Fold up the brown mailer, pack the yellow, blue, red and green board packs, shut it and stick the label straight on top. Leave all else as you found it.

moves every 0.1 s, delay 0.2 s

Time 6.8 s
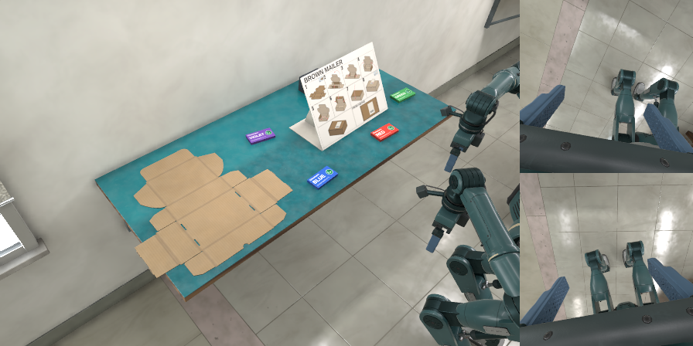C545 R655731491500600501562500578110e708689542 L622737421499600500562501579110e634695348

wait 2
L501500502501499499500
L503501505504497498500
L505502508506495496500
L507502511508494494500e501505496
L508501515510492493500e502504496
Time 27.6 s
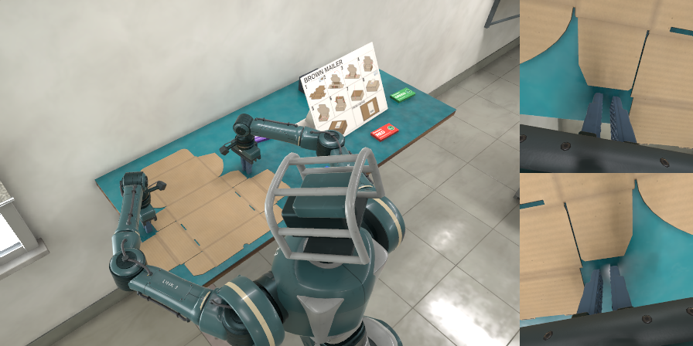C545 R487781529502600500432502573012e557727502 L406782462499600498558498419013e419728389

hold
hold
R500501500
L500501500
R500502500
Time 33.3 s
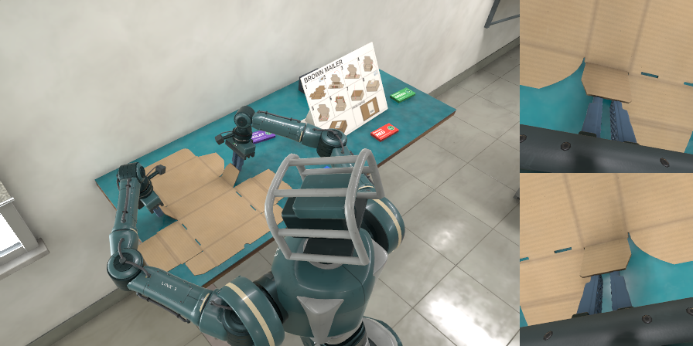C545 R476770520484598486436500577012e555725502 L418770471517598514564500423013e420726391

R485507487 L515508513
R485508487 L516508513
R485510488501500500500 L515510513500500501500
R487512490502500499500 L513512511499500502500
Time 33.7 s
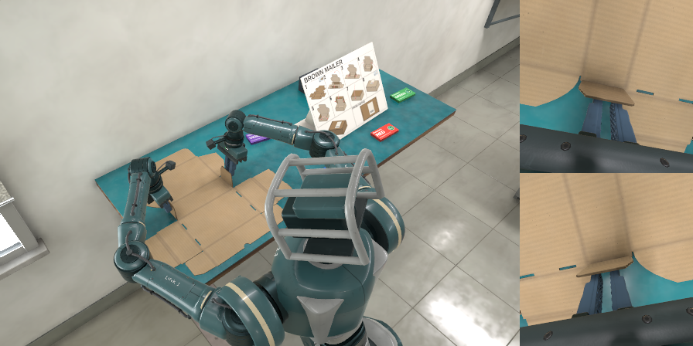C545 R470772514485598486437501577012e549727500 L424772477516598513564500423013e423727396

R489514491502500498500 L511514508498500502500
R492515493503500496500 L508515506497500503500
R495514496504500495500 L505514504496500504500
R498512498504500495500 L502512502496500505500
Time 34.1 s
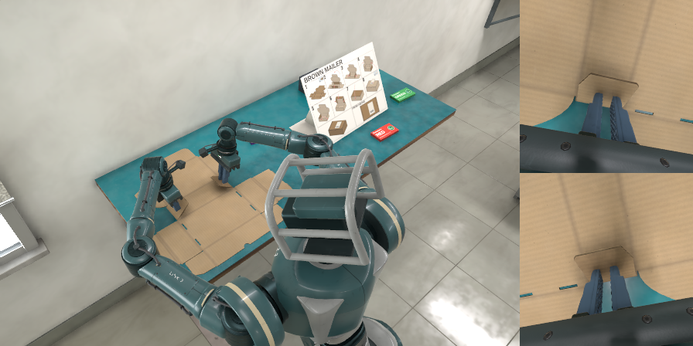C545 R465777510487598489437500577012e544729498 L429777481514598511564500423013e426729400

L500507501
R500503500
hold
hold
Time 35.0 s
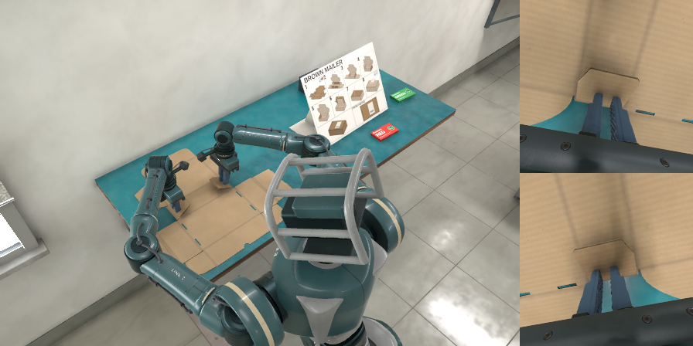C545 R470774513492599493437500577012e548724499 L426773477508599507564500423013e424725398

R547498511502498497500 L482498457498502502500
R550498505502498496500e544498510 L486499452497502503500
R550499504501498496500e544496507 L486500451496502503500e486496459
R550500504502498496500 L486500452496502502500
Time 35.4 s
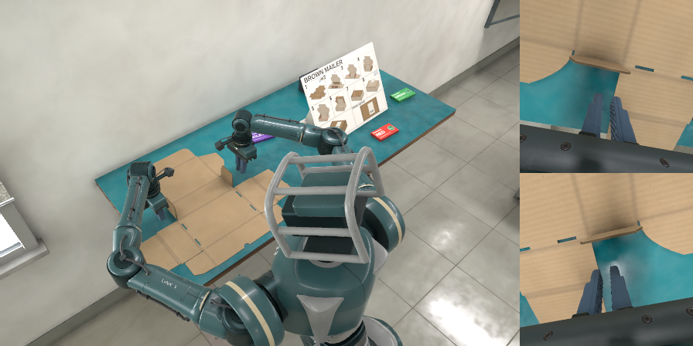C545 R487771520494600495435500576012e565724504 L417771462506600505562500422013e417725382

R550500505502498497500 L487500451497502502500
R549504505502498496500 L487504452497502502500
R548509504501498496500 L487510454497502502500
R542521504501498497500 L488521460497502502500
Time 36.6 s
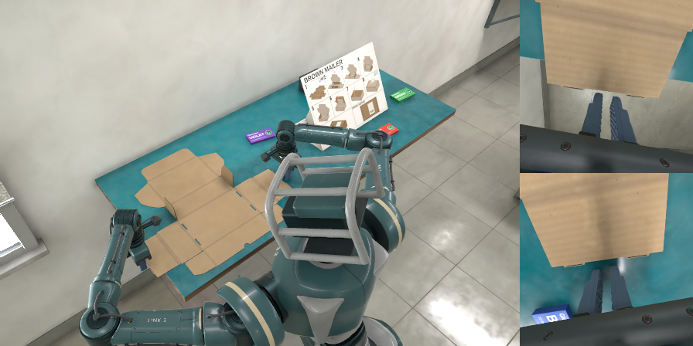C545 R523783521503600500432502573012e594728504 L409783428500600498559498419013e412729354

R497498498508500507500 L502497501509500506500
R498497499510499511500 L502496501512500507500
R499496499509499512500 L502496502513500506500
R499497499504501510500 L502498502511499502500
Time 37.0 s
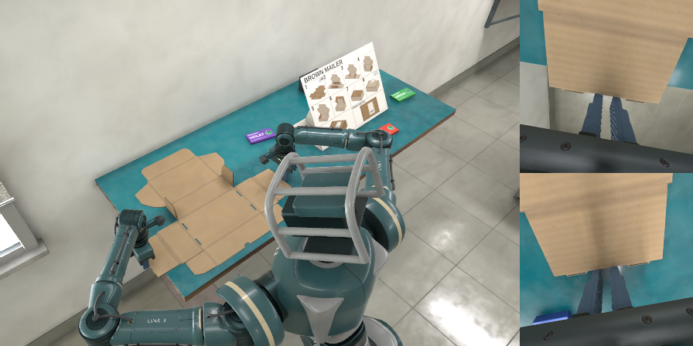C545 R521782520497600507432492573012e598728503 L410782428493600506559508420013e412729349

R498498499498503509500 L502499501508498497500
R497499499495504509500 L502499501507497493500
R498499499494503509500 L502499502507497492500
R499498498492502509500 L502498501508498490500
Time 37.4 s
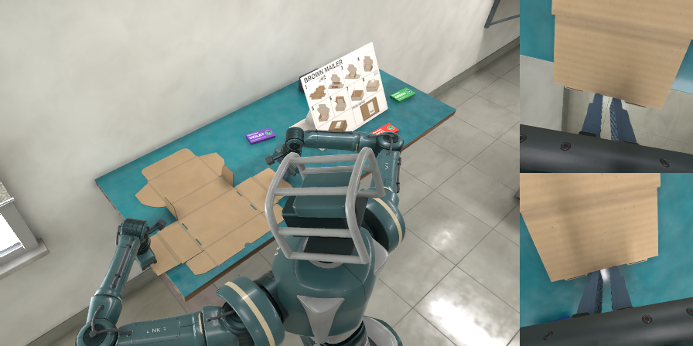C545 R521782520484598511436481575012e605729501 L410782428492598519561520423012e413729343

R499496498490500509500 L502497501507500488500
R497490497488498507500 L503491502505502487500
R495484497488497505500 L505484504502503488500
R491476494489497503500 L508477507501504489500e497493508
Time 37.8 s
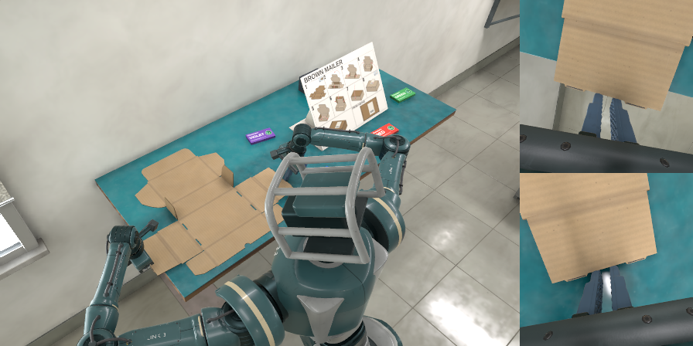C545 R521781520472596500440482578012e609730499 L410780428505596528565518426013e414730338

R488472492490497502500e488492505 L511473510500504490500e497494507
R485470489492497500500e491494504 L514471512498502492500e497491519
R483472487493499497500e479489506 L515472513495501494500
R482475485494500496500 L517475515495501495500
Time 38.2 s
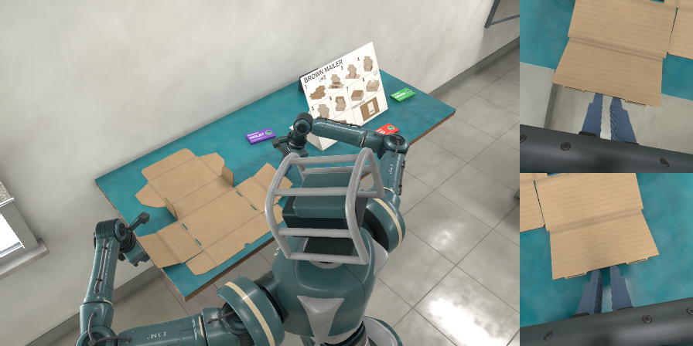C545 R519771518469594485437492577012e605728501 L413771431520594528564509424013e413728343

R480477485496500497500 L518477515496500496500
R480479484 L520479516498500498500
R480481484499500499500 L521481517
R480486484 L520486517
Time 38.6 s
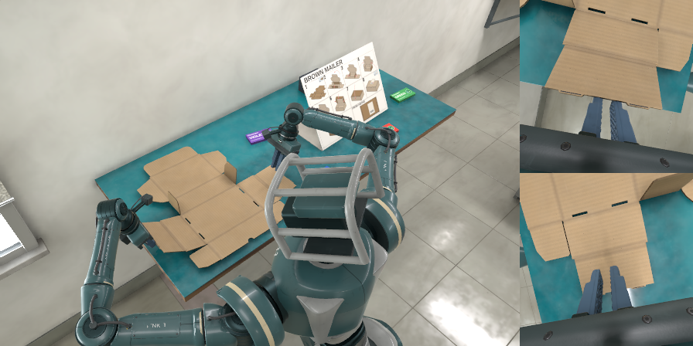C545 R511761512474594479437500577012e595723504 L420761437526594522564500423013e412724352

R481490486 L517490515
R488495491 L511495509
R496498496
L501500501
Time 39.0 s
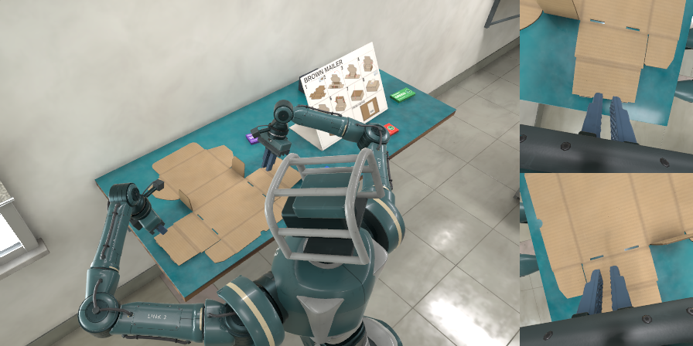C545 R503755505475594478437501577012e589722505 L428755443526594522564500423013e412722359

hold
R503501503 L502501502500500500540
R516506515503498497500 L515504513498499502540e501495515
R530512528506497493500 L529508526496499505540e504492535
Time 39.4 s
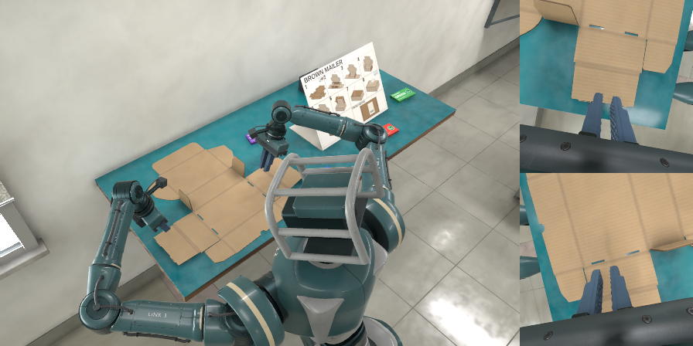C545 R503755505474594478437501577012e589722505 L428755444527594522564500423013e412722359

R538515535507496491500 L538510534495499507534e507491544
R539516535507496491500 L538511534495499507500e511493549
R538514535508496491500 L537510534495499506500e515493551
R538516535508497491500 L537511534495499506500e519494551
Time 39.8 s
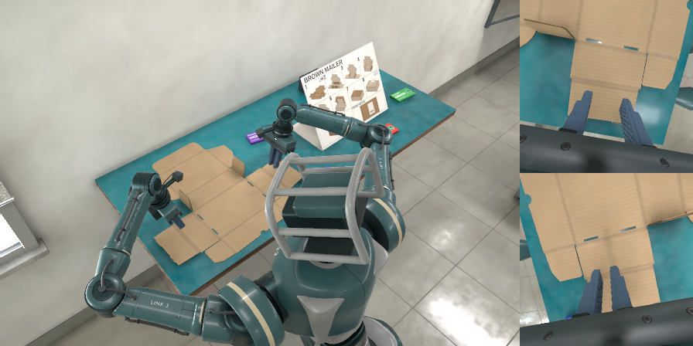C545 R513759514483597483434501575012e593722504 L438758452521596518565500424044e414720370

R535519535508497491500 L537511534495499506500e523494550
R531524533507496491500 L537512533495499506500e527496549
R518536527505497493500 L534519531495499506500e529501546
R506544520503499496500 L530527527496499506500e529505541
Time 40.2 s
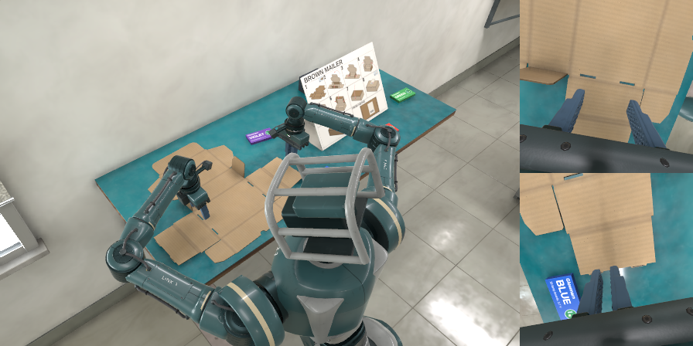C545 R530767531497600495430501571012e600724503 L456763468511599509566499425060e424717397

R498536509502499498500 L525537522496499506500
R495519501 L519541517496499506500
R496506498 L511536509
R498502498 L503524503
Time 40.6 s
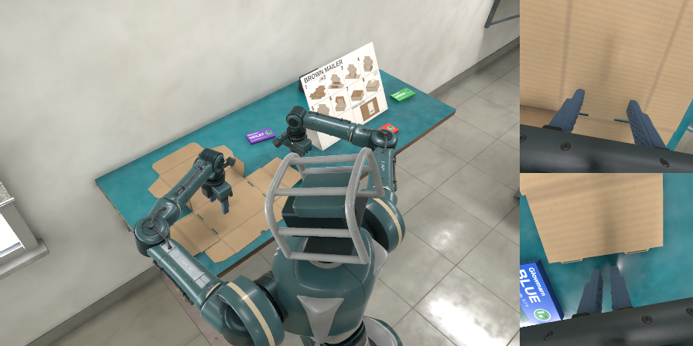C545 R533781538503600499429503570012e598727503 L467773478504600503567500426060e433719409

L499512500500500500500
L500510499
hold
hold
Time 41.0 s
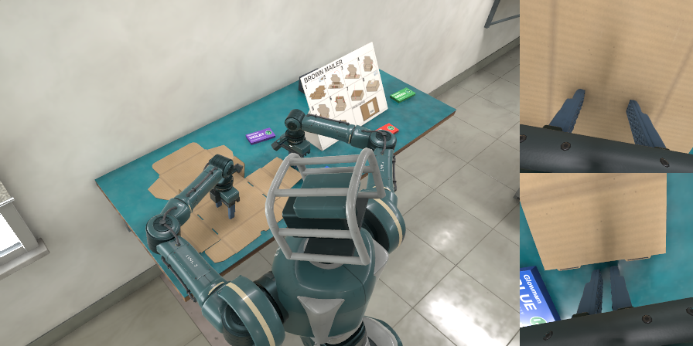C545 R532783537503600500428502570012e597728503 L470782481500600501567500426059e437723413

R496501497
R493501495
R491501493
R493501494500500501500
R495500497504500504500
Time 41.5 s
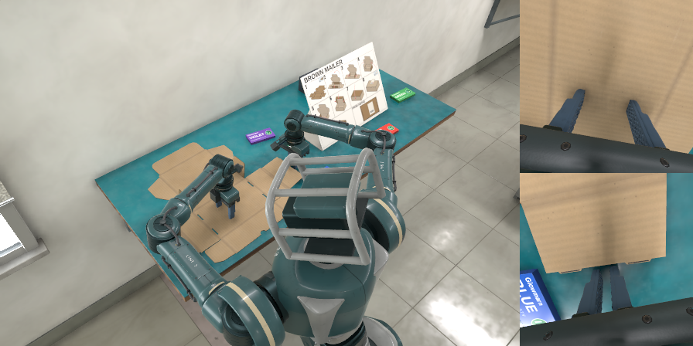C545 R531783536503600500428502570012e596728504 L470782481500600501567501426059e437724413

R497498499508500508500
R498497499509499510500
R498497499508500511500
R498499499503501510500
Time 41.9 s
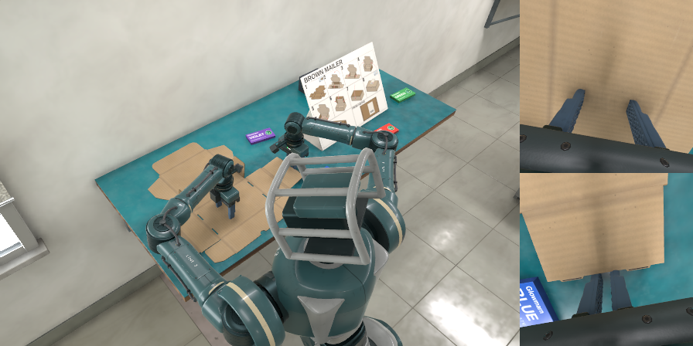C545 R530782535496600508429491570013e602728502 L470782481500600501567500426059e437724413

R498499499497502509500
R499500499494503508500
R499500499493504508500
R499499500492502508500e508499497
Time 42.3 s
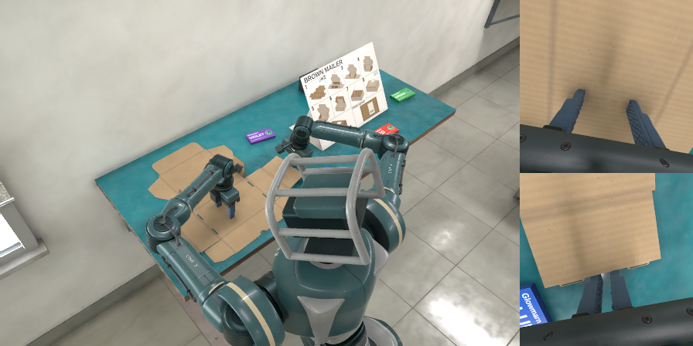C545 R529781534483598510432480571012e608729500 L470782481500600501567500426059e437724413

R500497500490500508500
R498491499488498506500
R496485498488497504500
R493478496489497502500
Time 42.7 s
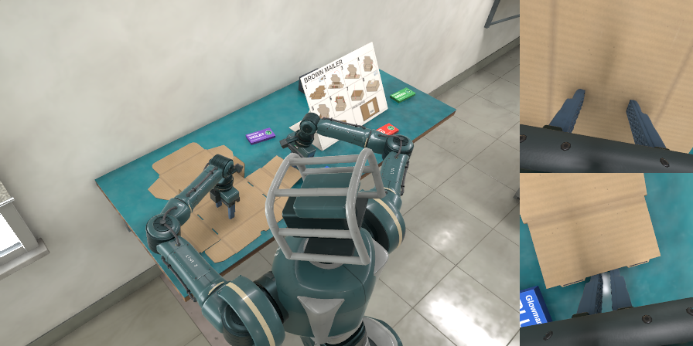C545 R529780534473596501436481575012e610729499 L470782481500600501567501426059e437723413

R491474493491497500500
R488472491492498498500
R486473489494499496500
R483476487495500496500
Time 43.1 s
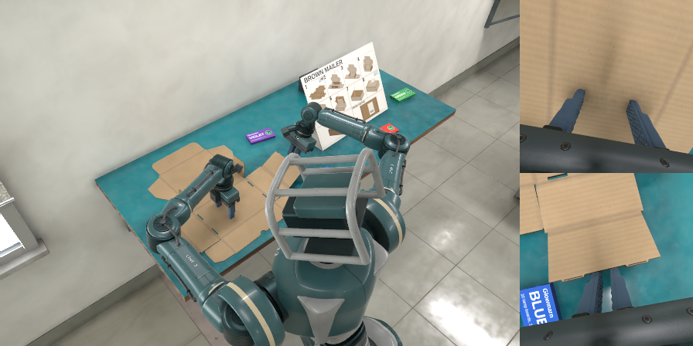C545 R527772532470594485434491574012e606728500 L470782481500600501567501426059e437723413

R482479485496500497500e482489505
R480481484498500498500e486490503
R480483483e486490503
R480487483
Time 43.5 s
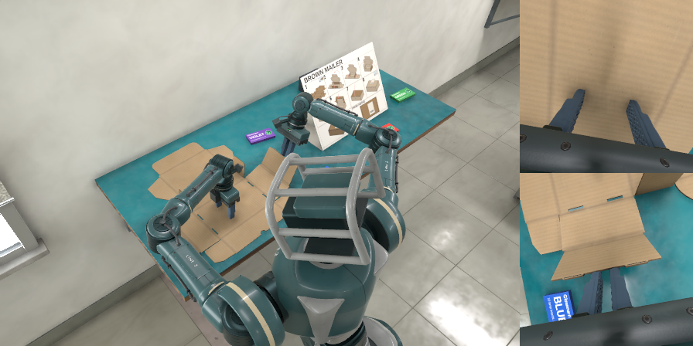C545 R520760526475594477433500574012e598723503 L470782481500600501567500426059e437723413

R482491485
R488495492
R495499497
hold
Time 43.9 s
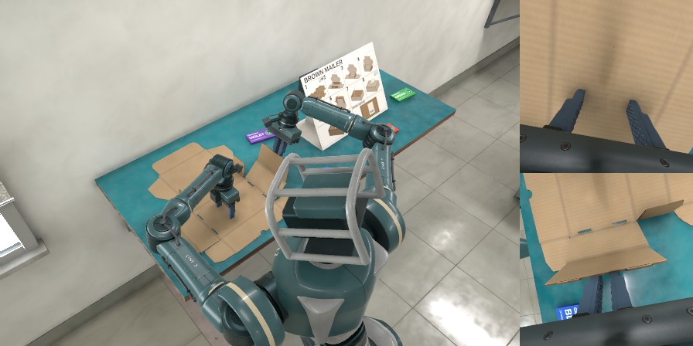C545 R513755519475594477433500574012e593721504 L470782481500600501567500426059e437724413

hold
hold
hold
R499502502
hold
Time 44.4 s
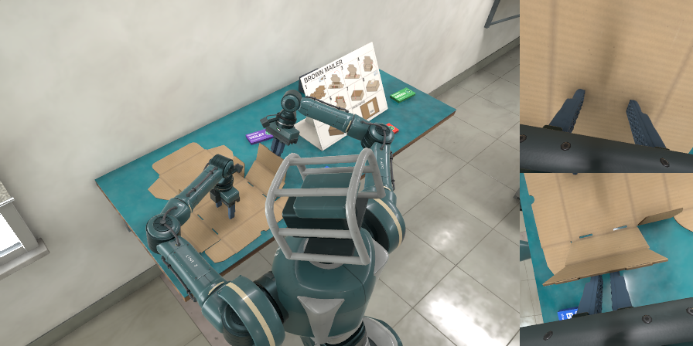C545 R512755519475594477433500574012e593721504 L470782481500600501567500426059e437724413

hold
R499501501
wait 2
R504497505499508499540
R508494509498516498540
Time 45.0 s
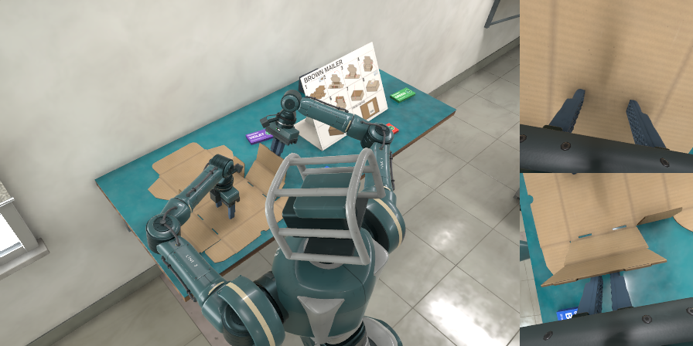C545 R512755519475594477433500574012e593721504 L470782481500600501567500426059e437724413

R510491511497520498540
R510491510497519498538 L499507498499500500460
R509490509498519497500 L496490489499500500460
R506489507498519497500 L491472477499501500460
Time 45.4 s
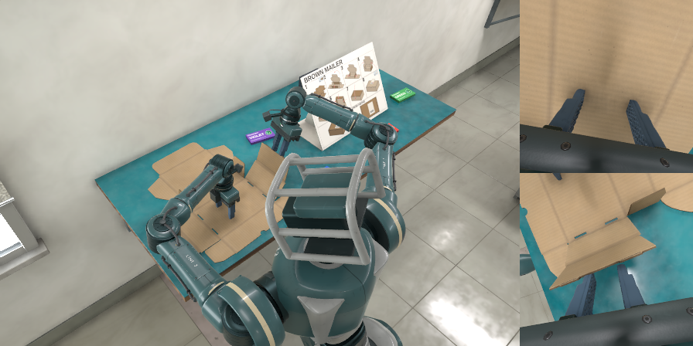C545 R516752523472594480453505588040e597720503 L470782481500600501567500426059e437723413

R499490499498519497500 L480466468499502500463e476480471
R493493493498520498500 L470477463e472484463
R488497490498520498500 L462490461
R487499489497519498500e496493500 L458496460499501499500
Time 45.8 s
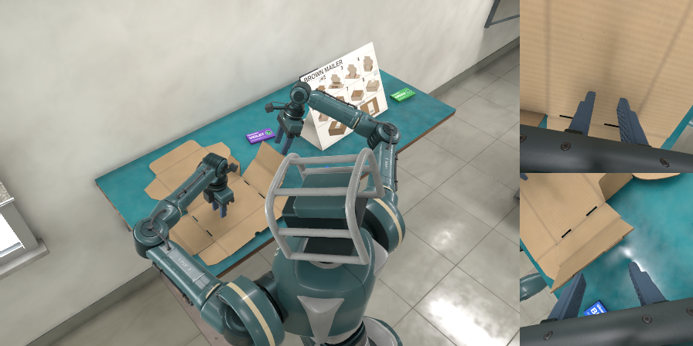C545 R516748523471595485480509598060e598718503 L463772469500600500566500425023e428717403

R487499488497519497500 L457498461499502499500
R487499488498519497500 L457498461499502500500
R487499489498519498500 L458499461499502500500e483501454
R488500489498519498500 L458499461e487499455
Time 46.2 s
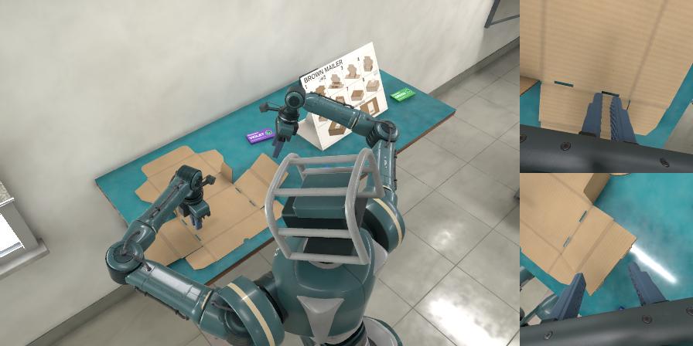C545 R511747518471595490508513599060e596716503 L445771453500600499565499424013e418718383

R488500488498520498500 L458501462498501500500
R487500488498520497500 L459506465
R487500489497519498500 L464521477499501500500
R487500489497519498500 L471535490
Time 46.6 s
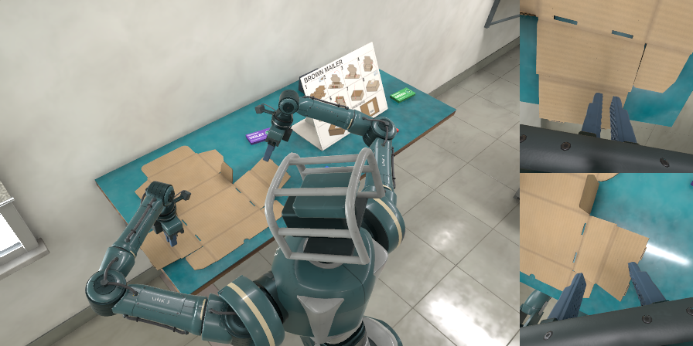C545 R506747513472596495536515592060e592714503 L427771437500600498563498423013e413719365

R488502490498519498500 L485532500
R488504489498519497500 L498519504
R489505489498520497500 L503507504
R488507489498520498500e487494500
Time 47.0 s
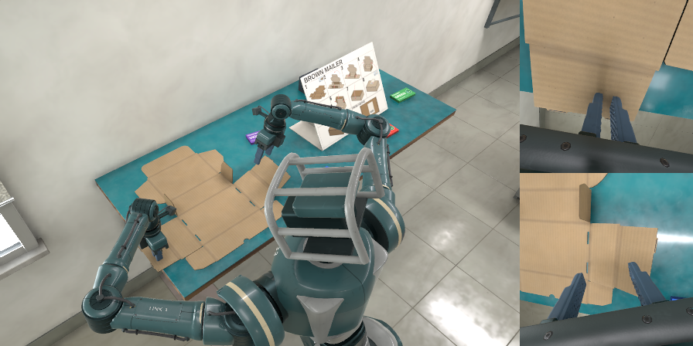C545 R500748509474597499560517578060e587712503 L420782435500600498563498422012e412724362

R488509490498519498500e488493499
R490510491497519498500
R490511491497519498500
R490511492497519498500
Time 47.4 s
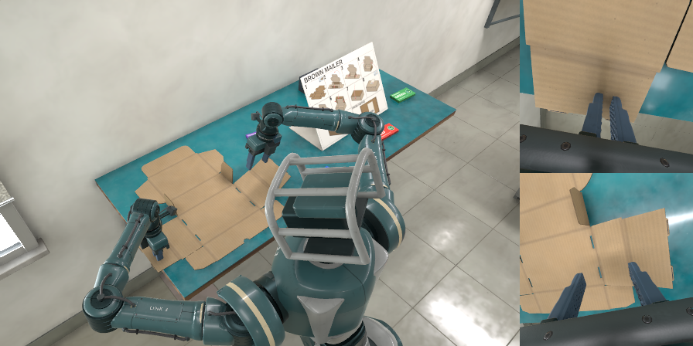C545 R496751504478597502580517558060e582710503 L420782435500600498563498422012e412725362

R490511492498519497500
R490512492498520497500
R490512492498520498500
R491512492498519498500
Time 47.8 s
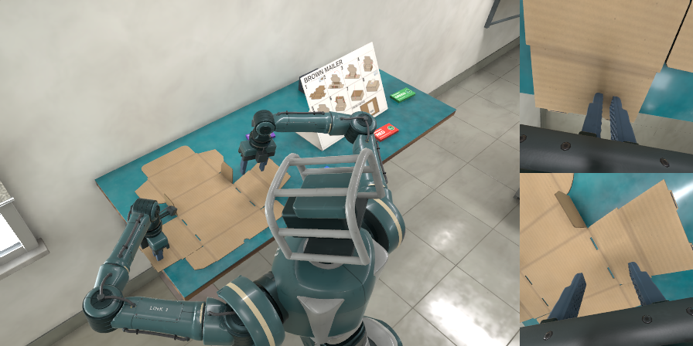C545 R492756501482598505593515532060e576710503 L420782435500600498563498422012e412725362

R491512492498519498500
R490512492498519498500
R490512492497519498500e485498498
R491513493497519498500e484497497
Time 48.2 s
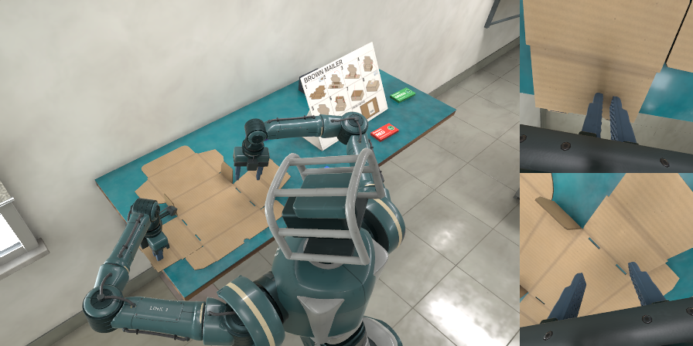C545 R488760497487599506599513505060e569710503 L420782435500600498563498422012e412725362

R493514494498519498500e487501498
R494514494498519497500e487503498
R495515495498520497500
R495516496498519498500
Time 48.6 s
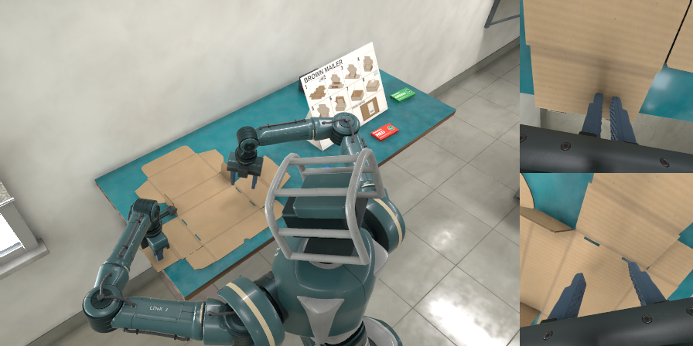C545 R485766494492600505597509477060e563710502 L420782435499600498563498422012e412724362

R496517498498519498500
R497517499497519498500
R499518499497519498500
R499518499498519498500
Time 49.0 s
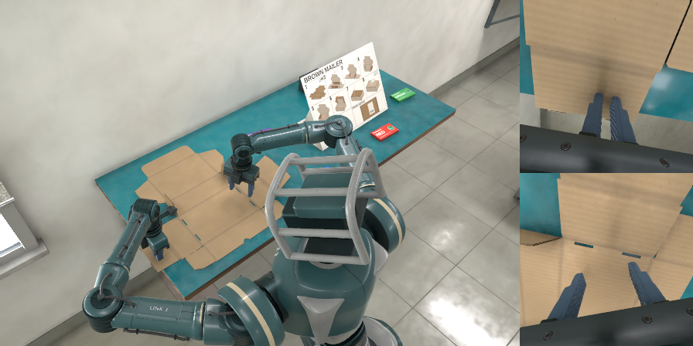C545 R483773493496600503587505450060e559712501 L420782435500600498563498422012e412724362

R499517499498519498500
R499517499498518498500e493504499
R499519500499512498500
R499519500
